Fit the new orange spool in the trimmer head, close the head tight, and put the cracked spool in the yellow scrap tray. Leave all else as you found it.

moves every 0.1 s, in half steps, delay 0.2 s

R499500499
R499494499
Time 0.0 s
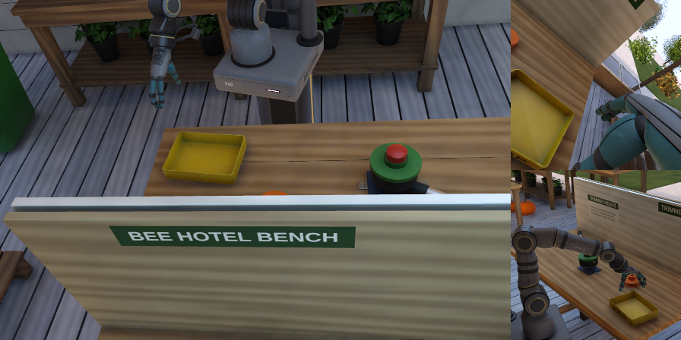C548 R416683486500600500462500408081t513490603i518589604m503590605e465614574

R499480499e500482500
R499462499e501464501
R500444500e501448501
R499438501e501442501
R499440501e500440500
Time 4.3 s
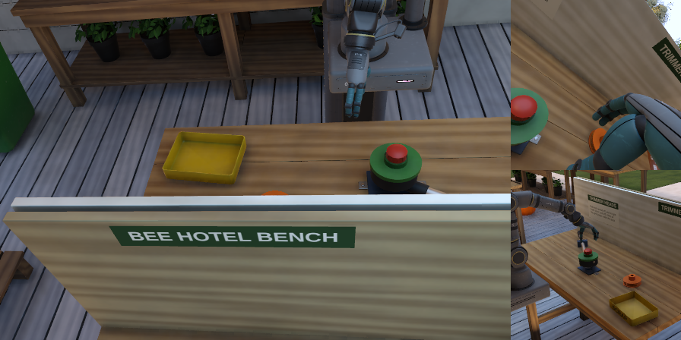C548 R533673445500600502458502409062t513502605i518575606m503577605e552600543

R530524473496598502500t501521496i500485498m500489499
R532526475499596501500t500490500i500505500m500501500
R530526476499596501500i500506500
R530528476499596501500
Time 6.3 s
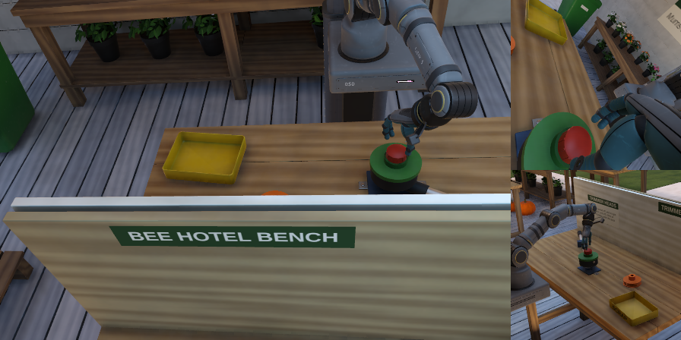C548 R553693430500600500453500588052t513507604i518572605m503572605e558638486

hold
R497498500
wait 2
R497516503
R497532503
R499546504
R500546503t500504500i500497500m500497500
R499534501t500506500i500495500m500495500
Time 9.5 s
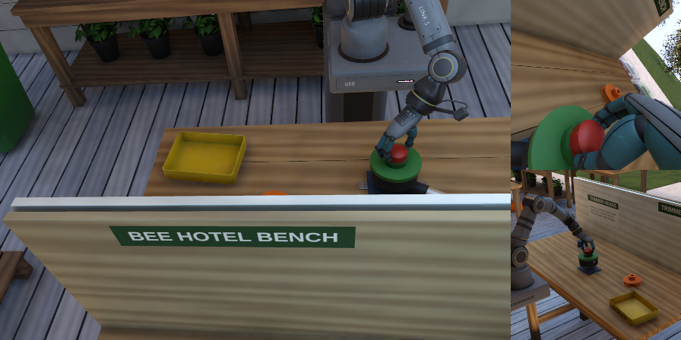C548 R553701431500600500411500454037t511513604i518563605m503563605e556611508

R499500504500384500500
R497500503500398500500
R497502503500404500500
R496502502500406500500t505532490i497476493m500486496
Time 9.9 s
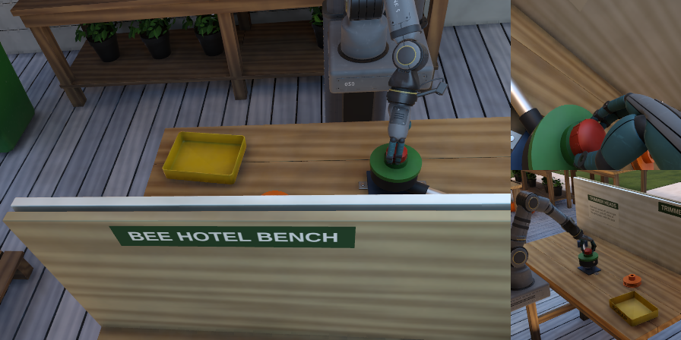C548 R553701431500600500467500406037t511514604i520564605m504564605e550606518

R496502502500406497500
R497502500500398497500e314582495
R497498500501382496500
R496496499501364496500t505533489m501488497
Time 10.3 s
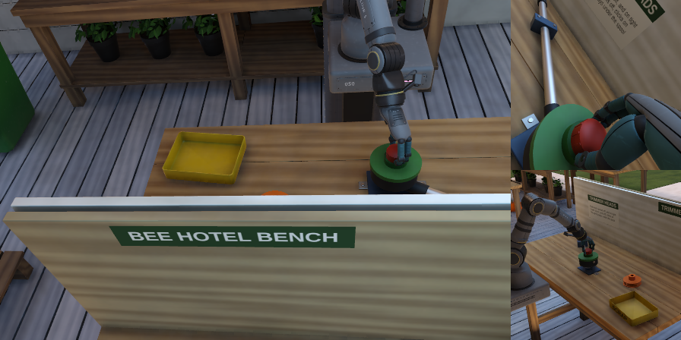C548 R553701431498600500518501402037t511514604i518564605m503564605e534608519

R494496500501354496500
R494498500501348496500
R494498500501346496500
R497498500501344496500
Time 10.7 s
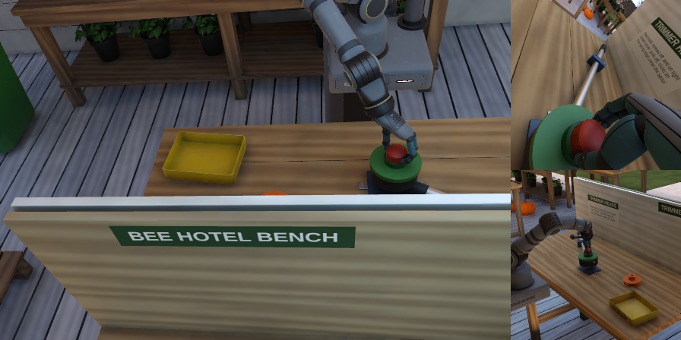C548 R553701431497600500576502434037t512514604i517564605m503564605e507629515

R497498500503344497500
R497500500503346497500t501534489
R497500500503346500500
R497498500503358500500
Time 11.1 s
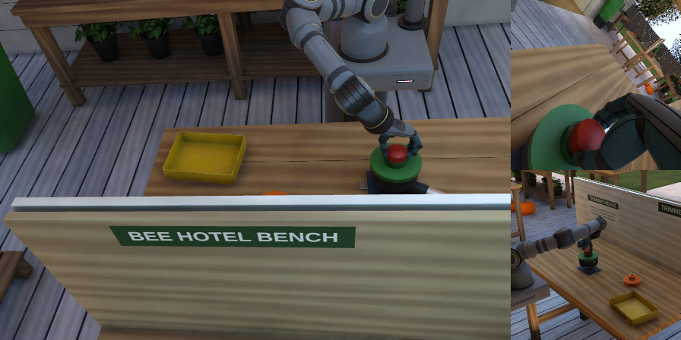C548 R553700431499600499599501511037t514514604i517564605m503563605e507648500

R499498501503382500500
R499498501503416500500t500519496i500486498m500493499
R499498501501452501500t500502500i500499500m500499500
Rt501499500i500501500m500501500
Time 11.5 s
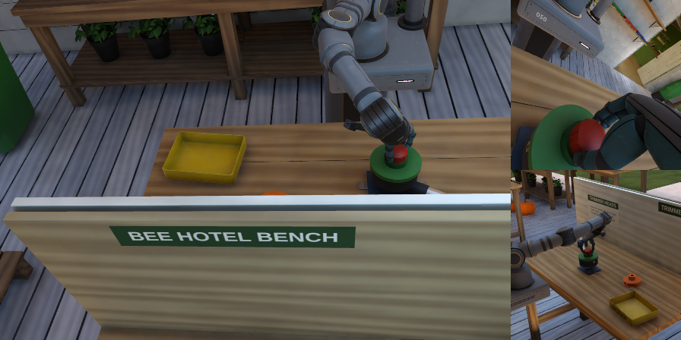C548 R553701431500600499563500578037t513514604i517564605m503564605e526654486

Rt501499500i500502500m500501500
Rt500499500i500502500m500502500
Rt500499500i500502500m500503500
Rt500493500i500507500m501508500
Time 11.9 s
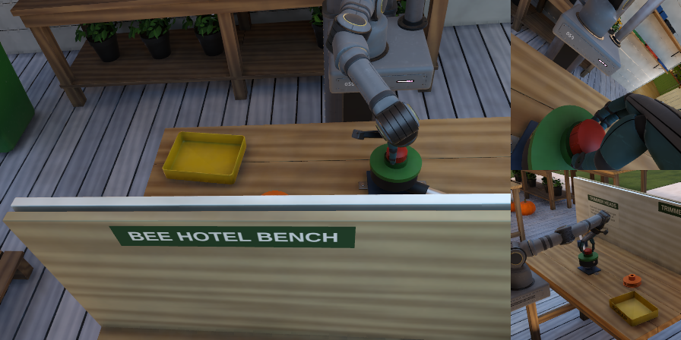C548 R553700431500600500546500589042t513511605i518566606m503565605e532654483

Ri500506500
Rt499497500i500503500m500503500
R499500499500508500500
R499500499500526500500
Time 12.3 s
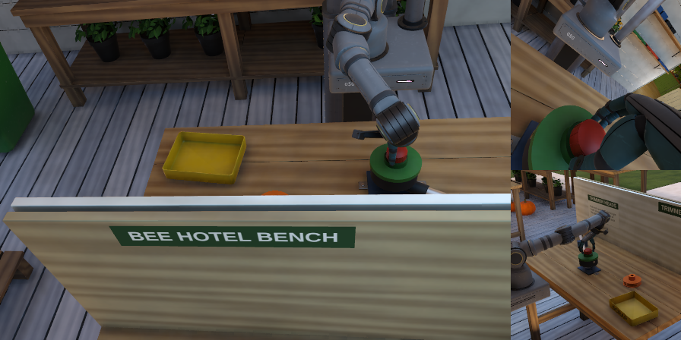C548 R553700431500600500545500589053t513506605i518572606m503572606e532654483

R499500499500556500500t500501500
R497498500499594499500
R499498501499624499500
R499498501499644499500
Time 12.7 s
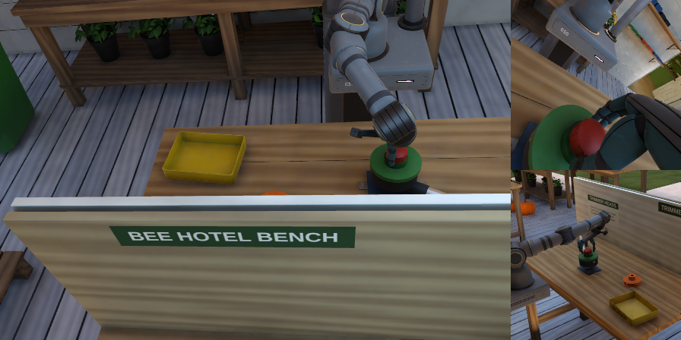C548 R553701431499600500555500584054t513506605i518572606m503572606e529654484

R500498503500652497500
R500498503500656497500
R500498503501656496500
R499498504500656497500
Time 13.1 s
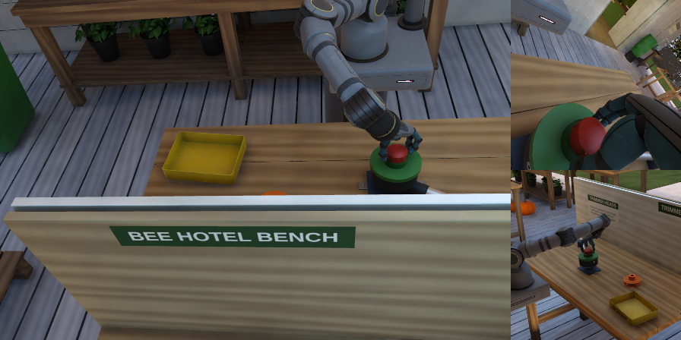C548 R553701430498600499596502529053t513506605i518572606m503572606e512647496

R500500503498656496500
R500504503499656499500
R499504504497642497500
R496500502497618497500
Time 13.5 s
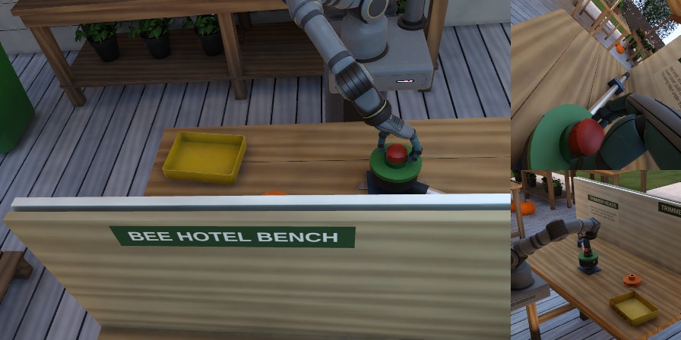C548 R553700431498600500586502449053t513506605i518572606m503572606e506631513

R496496499496596499500
R494494497496580499500
R497494497497572500500
R497492497497568500500
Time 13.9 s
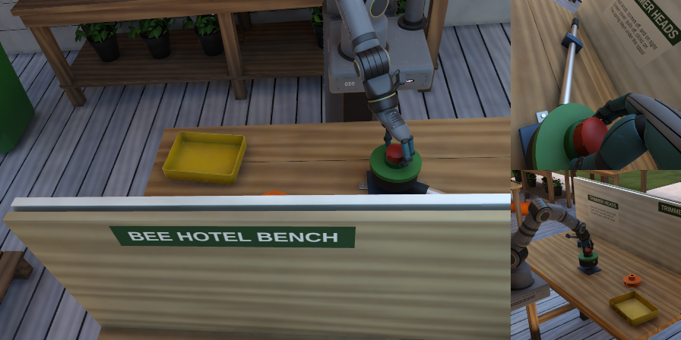C548 R553702432499600501534502406053t513506605i518572606m503572606e528611518

R500490497497568500500
R500490497497568500500e586494504
R500492497497568500500
R497496497497578500500
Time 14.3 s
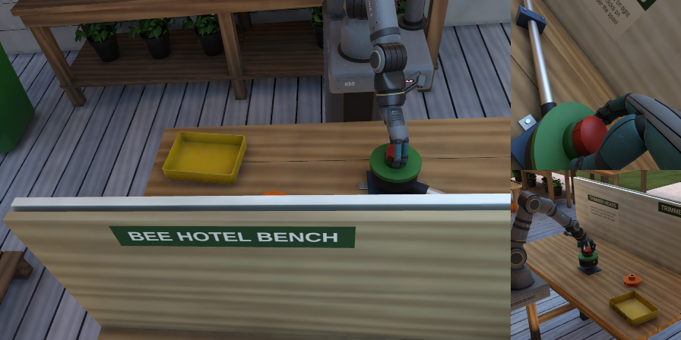C548 R553701431500600501497501400053t513506605i518572606m503572606e547606519

R496498496499602501500
R497498497499626501500
R497496497499644501500
R500498500499652501500
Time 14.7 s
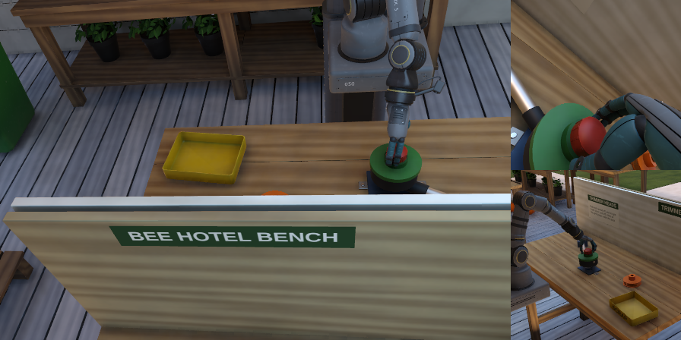C548 R553701431500600501457501410053t513506605i518572606m503572606e557606518

R501500501499654501500
R503502503500654500500
R503502503500654500500
R503500503501654499500
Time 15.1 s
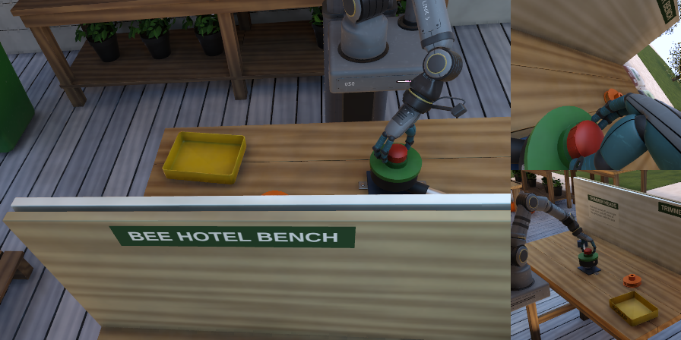C548 R552700431500600500406500466053t513506605i518572606m503572606e566613509

R501500501503654500500
R501500501503642500500t500504500i500497500m501495500
R501500501503618500500t500505500i500496500
R500498503501586499500i500496500m500495500
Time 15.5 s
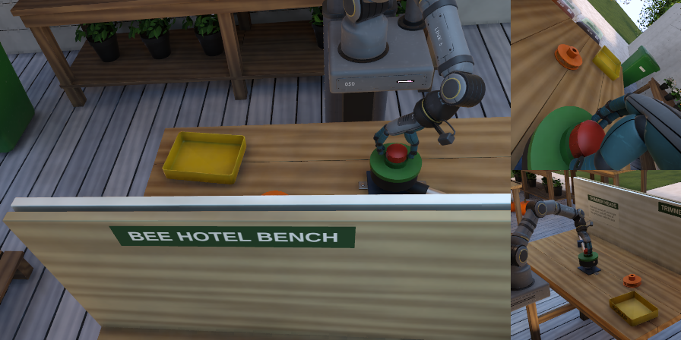C548 R553700431500600499412500547053t513506605i518572606m503572606e569627495

R499498501500552500500t500504500i500496500m500495500
R499498501500518500500t500504500i500495500m500495500
R497498500500484500500t500499500i500495500m500494500
R497500500500450500500i500495500m500500499
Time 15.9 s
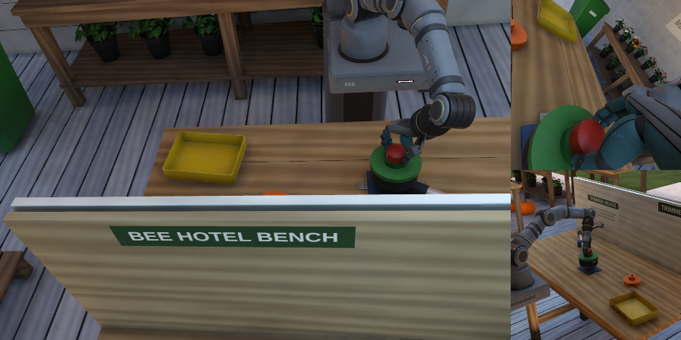C548 R553700431500600500449500586043t513511605i518568606m503566606e565639486

R499500499500410500500t501506499i500497499m500498499
R499498499500378500500t501513499i500494499m500497499e525412564
R500498500500358500500t501518497i500490498m500493498
R499496501500348500500i500489498
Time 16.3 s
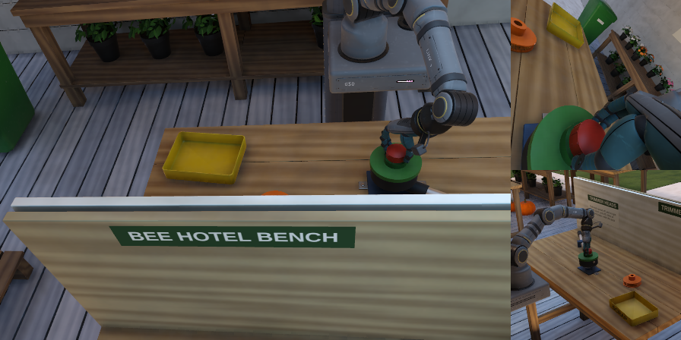C548 R553701431500600500435500576041t513511605i518565606m503564605e567635489

R499498501501346501500t501517497i500488498m501492498
R499498501501344501500
R500498500501344501500m500494499
R501498501500344500500
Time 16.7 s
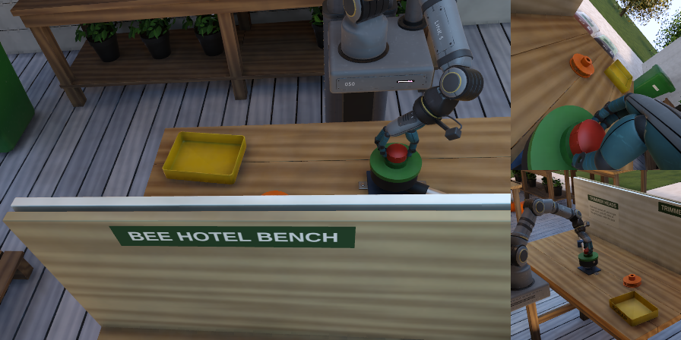C548 R553701431500600500400500509039t513512604i518564605m503563605e569620501

R501498501500346500500
R500498503500356500500
R500498503500376500500
R499498504499398499500
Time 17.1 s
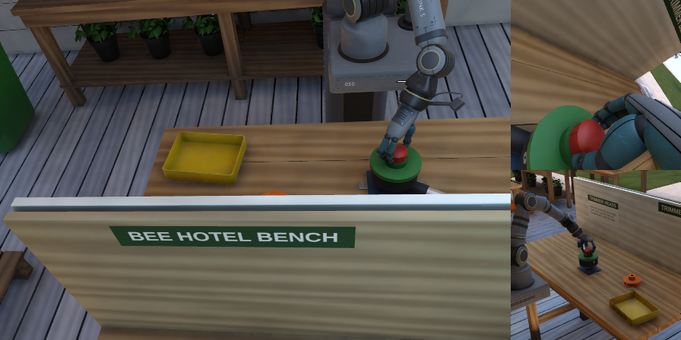C548 R553700431500600500427500432038t513512604i518563605m503562605e562609514

R497500503499416499500
R497500503499424499500t499515497m501492498
R497500500500426500500
R497500500501426499500e389518496
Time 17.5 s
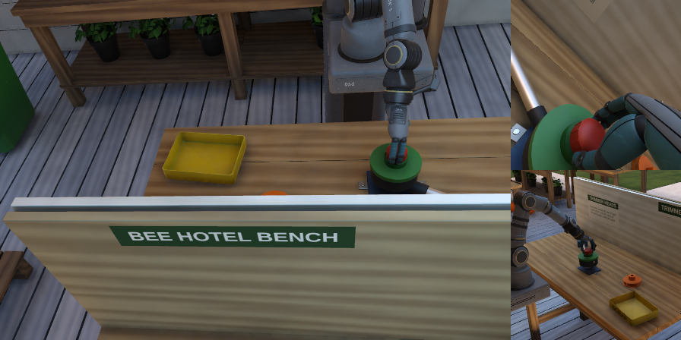C548 R553700431499600500480500402038t514514604i518565605m503564606e553606519

R497500500501426499500
R499500501501420496500
R499498501501400496500
R497496500501376496500
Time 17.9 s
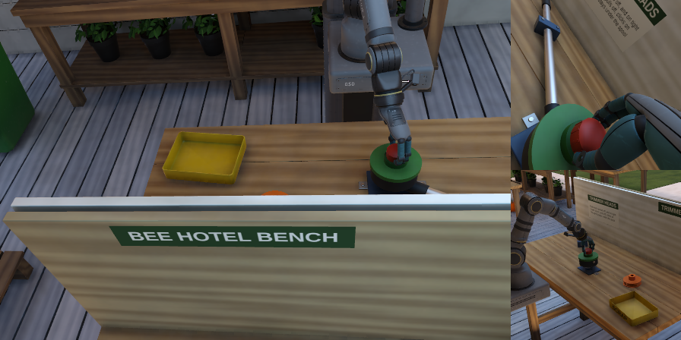C548 R553701431498600500520501402038t513514604i518565605m503564605e538607519

R497496500501358496500
R496496499501350496500
R494496500503348494500
R494496500501348496500
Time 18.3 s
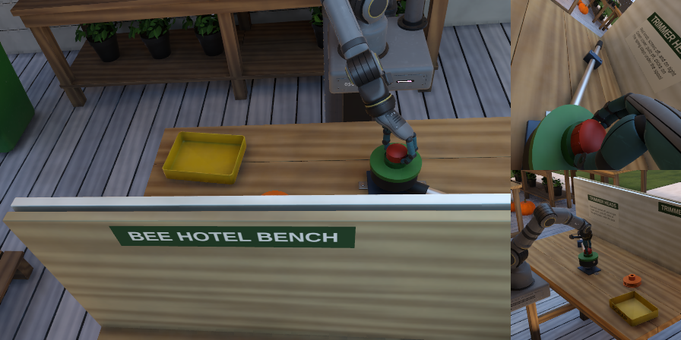C548 R553700431497600500572502431038t511513604i518564605m503564605e516620516

R494498500503346497500
R494498500501346499500
R496498502503346500500
R497498500503352500500
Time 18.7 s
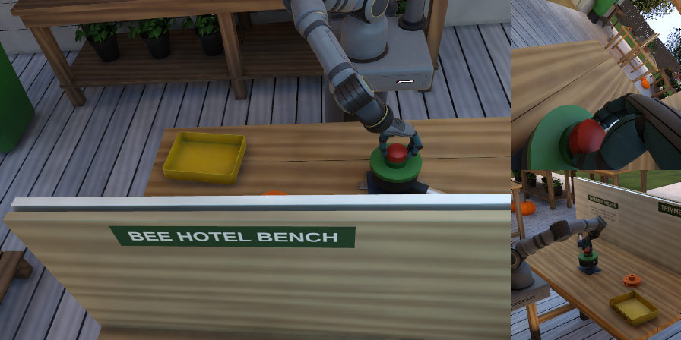C548 R553700431499600499600501505038t513512604i518564605m503563605e510639502

R497498500501376501500
R497498500501406501500t500511499i499492499m500495499
R497498500501442501500t500503500i500498500m500498500
Rt500499500i500501500m500501500
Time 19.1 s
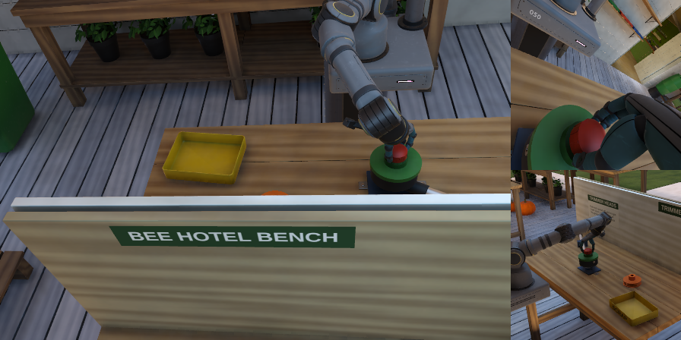C548 R553700431500600499566500575038t513513604i518564605m503563605e526650487

Rt500499500i500501500m500501500
R497498500t500498500i500502500m500502500
Rt500498500i500502500m500502500
Rt500495500i500506500m501507500
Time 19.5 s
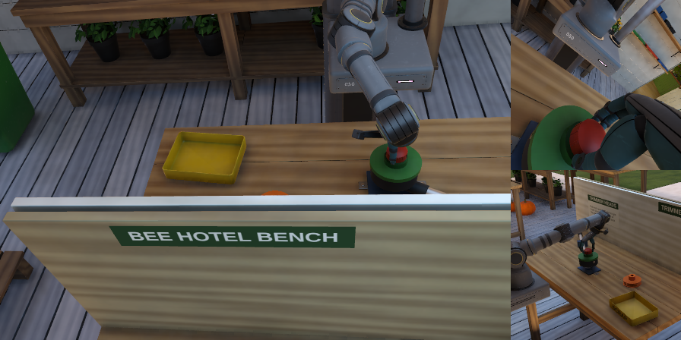C548 R553700431500600500545500589042t513511604i518566606m503565606e533652483

Rt500496500
Ri500503500
R500498500500504500500t500499500
R500498500499522499500
